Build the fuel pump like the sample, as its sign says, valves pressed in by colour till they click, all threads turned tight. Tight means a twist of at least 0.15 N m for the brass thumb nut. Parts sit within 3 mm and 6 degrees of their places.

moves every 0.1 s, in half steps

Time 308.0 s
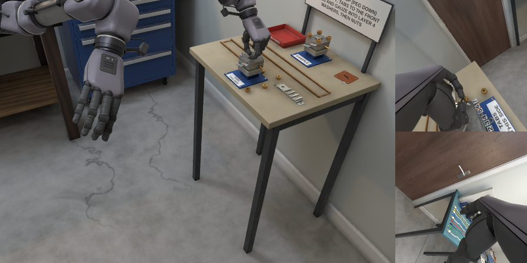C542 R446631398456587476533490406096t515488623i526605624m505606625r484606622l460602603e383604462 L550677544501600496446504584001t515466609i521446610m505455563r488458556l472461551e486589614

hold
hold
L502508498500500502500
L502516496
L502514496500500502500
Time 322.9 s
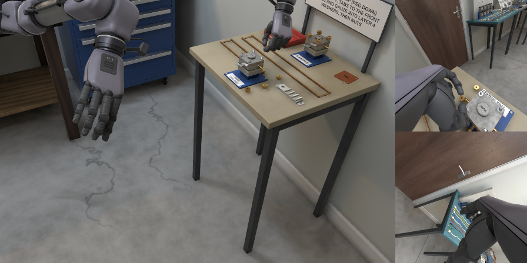C542 R446631398456587476533490406096t515488623i526605624m505606625r484606622l460602603e383604462 L561672550463593504488491599007t515469609i522438610m505457574r489460566l473463560e531578618

L498500500
hold
hold
B501493504
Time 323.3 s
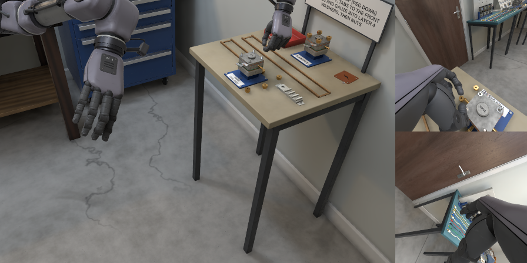C542 R446631398457587476533490406096t515488623i526605624m505606625r484606622l460602603e383604462 L561671550462593504488491599007t515469609i522438610m505457574r489460566l473463560e531578618

B502482511
B503468519
B504456526
B505447531
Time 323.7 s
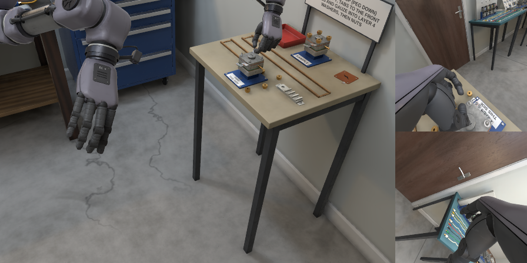C542 R445631387458587473538490408096t515488623i526605624m505606625r484606622l460602603e378604450 L550671546462593502482491598007t515469609i522438610m505457574r489460566l473463560e519578613

B506440535
B507435538
B506437538
B506439537
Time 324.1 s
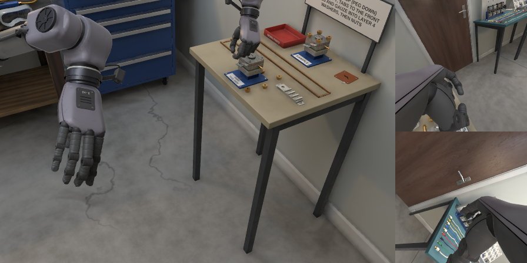C542 R443631366461587469548490413096t515488623i526605624m505606625r484606622l460602603e370604422 L529671535462593497471491595007t515469609i522438610m505457574r489460566l473463560e492578599

B506444533
B505452528
B504462522
B502474516
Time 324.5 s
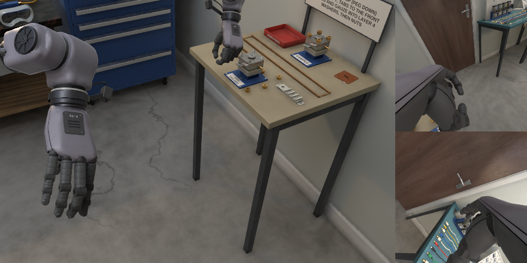C542 R442631350464587466555490417096t515488623i526605624m505606625r484606622l460602603e365604398 L516672525463593494464491593007t515469609i522438610m505457574r489460566l473463560e471578585

B501488508
hold
hold
hold
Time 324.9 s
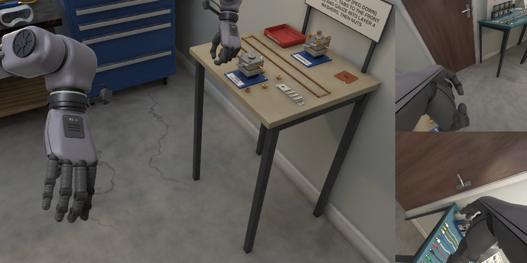C542 R443631349464587466556490417096t515488623i526605624m505606625r484606622l460602603e365604395 L515671525463593494463491592007t515469609i522438610m505457574r489460566l473463560e469578583

hold
hold
L502502502500492500500
L502504504500480500500
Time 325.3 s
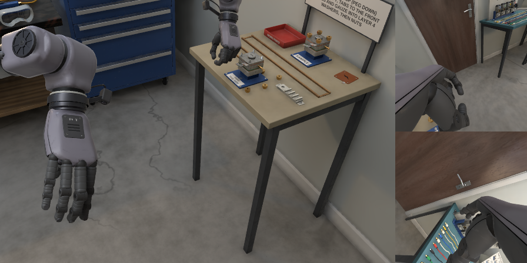C542 R443631349464587466556490417096t515488623i526605624m505606625r484606622l460602603e365604395 L515672525463593493459491591007t515469609i522438610m505457574r489460566l473463560e468578583

L505508510500462500500
L507512513500444498500
L509516515500434498500
L509518513500430500500
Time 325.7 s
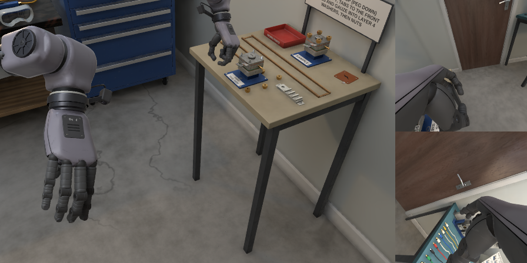C542 R443631349464587466556490417096t515488623i526605624m505606625r484606622l460602603e365604395 L517674528469593479427491567007t515469609i522438610m505457574r489460566l473463560e463575586

L509518513502428500500
L507516513502424498500
L507516513502426498500
L507518513500424498500
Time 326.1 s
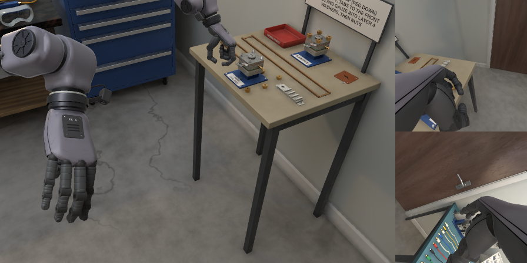C542 R443631349464587466556490417096t515488623i526605624m505606625r484606622l460602603e365604395 L520678530483593467403490520007t515469609i522438610m505457574r489460566l473463560e447581581

L509518511502424498500
L507518509502426498500
L507518509502426498500
L507518509502426498500
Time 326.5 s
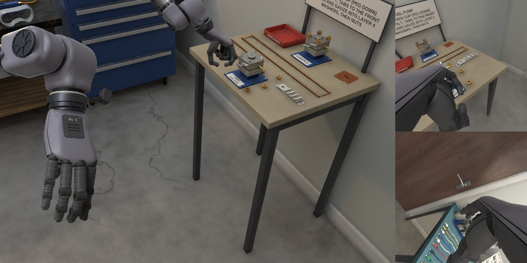C542 R443631349464587466556490417096t515488623i526605624m505606625r484606622l460602603e365604395 L522681533503593464406491468007t515469609i522438610m505457574r489460566l473463560e435590570

L509516509502424498500
L511516509502426498500
L511516509502424500500
L511516507500426500500
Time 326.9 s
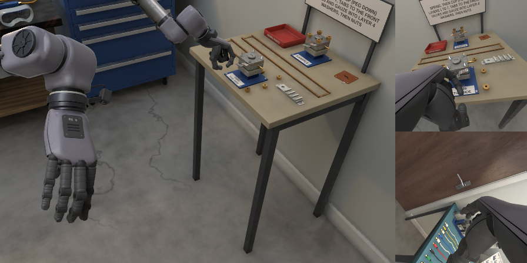C542 R443631349464587466556490417096t515488623i526605624m505606625r484606622l460602603e365604395 L525684535521593471436491424007t515469609i522438610m505457574r489460566l473463560e431598558

L511516507500426500500
L511518509502426500500
L511516507502426502500
L511516507500426502500
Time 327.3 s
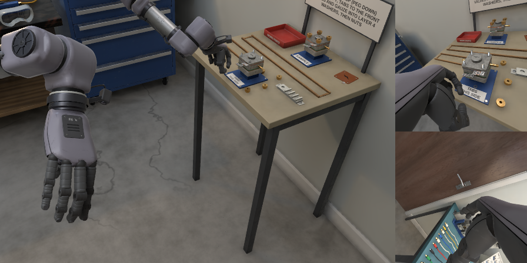C542 R443631349464587466556490417096t515488623i526605624m505606625r484606622l460602603e365604395 L527688537533593487484492402007t515469609i522438610m505457574r489460566l473463560e436606544

L513516507500426502500
L513516507500428502500
L513516507500430502500
L510514505500438502500
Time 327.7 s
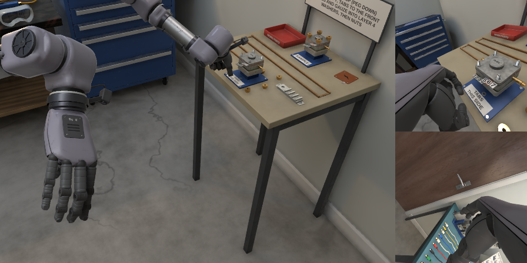C542 R443631349464587466556490417096t515488623i526605624m505606625r484606622l460602603e365604395 L530691539535594504534491407007t515469609i522438610m505457574r489460566l473463560e449611534

L508510505500454502500
L506506503500470502500
L502504502500484502500
hold
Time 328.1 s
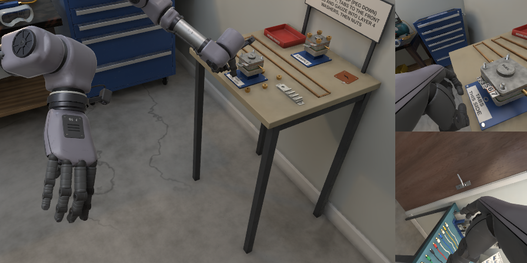C542 R443631349464587466556490417096t515488623i526605624m505606625r484606622l460602603e365604395 L531692540533594511552492415007t515469609i522438610m505457574r489460566l473463560e457612531

hold
hold
L508508505
L519516512
L534526519
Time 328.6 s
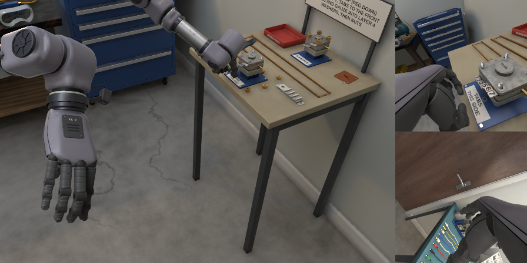C542 R443631349464587466556490417096t515488623i526605624m505606625r484606622l460602603e365604395 L532694541532594511552492415007t515469609i522438610m505457574r489460566l473463560e459612530

L542534523
L532532517
L517526511
L511518507
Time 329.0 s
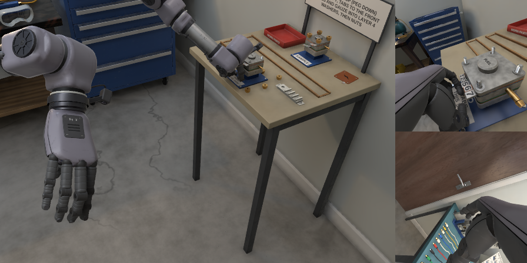C542 R443631349464587466556490417096t515488623i526605624m505606625r484606622l460602603e365604395 L539700545532594511552492415007t515469609i522438610m505457574r489460566l473463560e468612528

L513512507
L515506507
L511506507
L506504503
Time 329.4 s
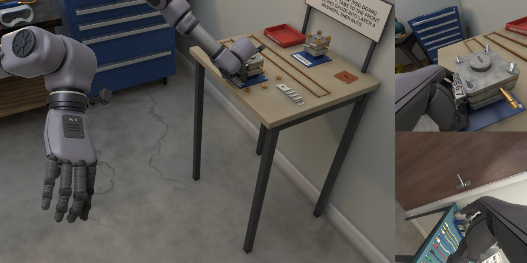C542 R443631349464587466556490417096t515488623i526605624m505606625r484606622l460602603e365604395 L541703547532594511552492415007t515469609i522438610m505457574r489460566l473463560e472611527

L504502502
hold
hold
Lt500497500i500502500
Lt500494500i500505500
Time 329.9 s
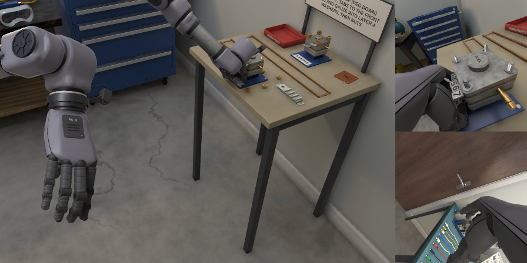C542 R443631349464587466556490417096t515488623i526605624m505606625r484606622l460602603e365604395 L542703547533594511552492415006t516468609i522439610m505457574r489460566l473463560e473611527

hold
Li500500499
Lt500498500i500498500
Lt500498500
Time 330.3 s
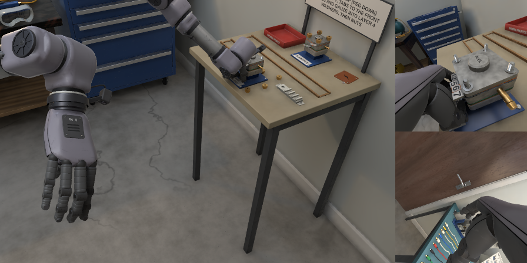C542 R443631349464587466556490417096t515488623i526605624m505606625r484606622l460602603e365604395 L542703547533594511552492415000t516463608i522440610m505457574r489460566l473463560e472611527

Lt500497500
Lt500497500
Lt500497500
Lt500497500
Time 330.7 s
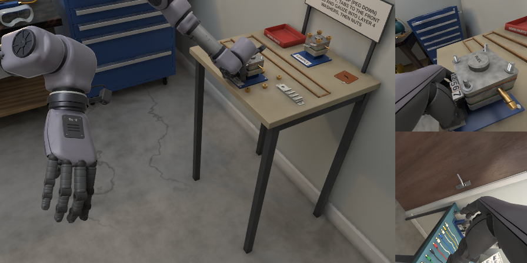C542 R443631349464587466556490417096t515488623i526605624m505606625r484606622l460602603e365604395 L542703547533594511552492415000t516460608i522440610m505457574r489460566l473463560e473611527

Lt499497500
Lt500501500i500502499
Lt500499498i499505497m500500498r500499498l500500498
Li500505498m500500497r500500497
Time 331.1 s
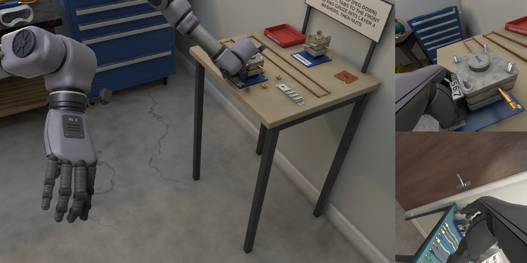C542 R443631349464587466556490417096t515488623i526605624m505606625r484606622l460602603e365604395 L542703547532594511552492415000t516459607i522442608m505457573r489460565l473463559e473611527

Lt501498498m500500497l500500497
Li500502500m500500497r500500497
Lt500498500m500500497r500500497l500500498
Lm500500497l500500498
